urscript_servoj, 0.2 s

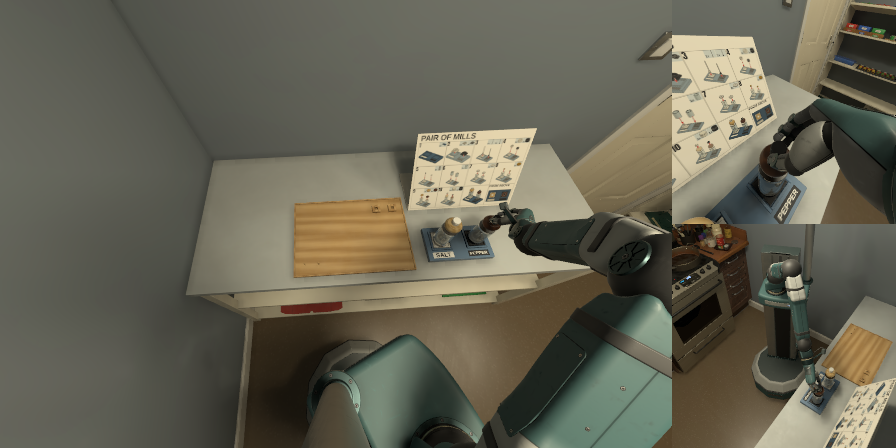R joints -28 47 103 -16 44, 614 336 183, 5 50 -86, 100 -10 1, 19, tips 15 28 124, 24 62 126, 7 63 125. Torso joints 772. Base. Head 62 62. Camera -30 230 885, 22 42 -88, 88 -47 0
servoj([-0.4918, 0.8169, 1.7910, -0.2831, 0.7707])
rq_move(204)
set_thumb([0.015, 0.028, 0.124])
set_index([0.024, 0.062, 0.126])
set_middle([0.007, 0.063, 0.125])
set_torso([0.772])
set_base([0.000, 0.000, 0.0000])
set_head([1.0827, 1.0808])

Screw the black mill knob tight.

servoj([-0.4925, 0.8166, 1.7898, -0.2804, 0.7690])
rq_move(244)
set_thumb([0.016, 0.032, 0.123])
set_index([0.024, 0.060, 0.125])
set_middle([0.007, 0.060, 0.125])
set_base([0.000, 0.000, -0.0002])
